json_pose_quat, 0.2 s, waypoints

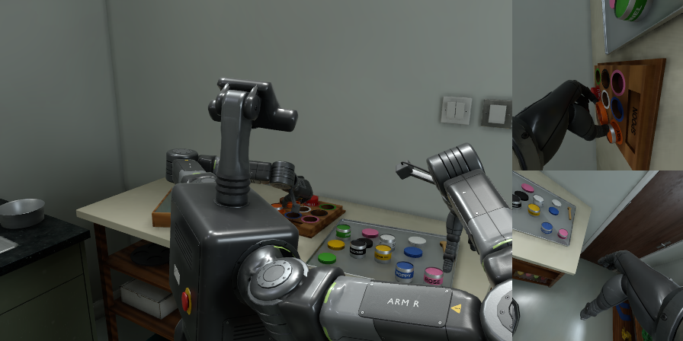R 416 -186 231, 0 0 -100, 94 34 0, 96, tips 15 -12 123, 21 106 124, 4 106 125, -13 107 122, -28 104 102. L 415 546 77, -2 70 -71, -100 -3 0, 31, tips 14 -14 124, 15 -75 125, 6 -44 64, -10 -41 57, -21 -40 52. Base. Camera -221 -781 646, 34 89 -29, 93 -36 -1
{"right": {"position": [0.416, -0.186, 0.231], "rotation": [0.000, 0.573, 0.819, 0.001], "gripper": 0.096, "thumb": [0.015, -0.012, 0.123], "index": [0.021, 0.106, 0.124], "middle": [0.004, 0.106, 0.125], "ring": [-0.013, 0.107, 0.122], "little": [-0.028, 0.104, 0.102]}, "left": {"position": [0.415, 0.546, 0.077], "rotation": [0.264, -0.663, 0.645, 0.273], "gripper": 0.031, "thumb": [0.014, -0.014, 0.124], "index": [0.015, -0.075, 0.125], "middle": [0.006, -0.044, 0.064], "ring": [-0.010, -0.041, 0.057], "little": [-0.021, -0.040, 0.052]}, "base": [0.000, 0.000, 0.000]}

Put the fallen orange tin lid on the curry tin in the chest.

{"right": {"position": [0.415, -0.186, 0.231], "rotation": [0.003, 0.579, 0.815, 0.003]}, "left": {"position": [0.396, 0.528, 0.081], "rotation": [0.208, -0.685, 0.665, 0.213], "gripper": 0.016, "thumb": [0.015, -0.026, 0.122], "index": [0.016, -0.063, 0.123], "ring": [-0.010, -0.040, 0.058], "little": [-0.021, -0.041, 0.051]}, "base": [-0.001, 0.000, 0.000]}
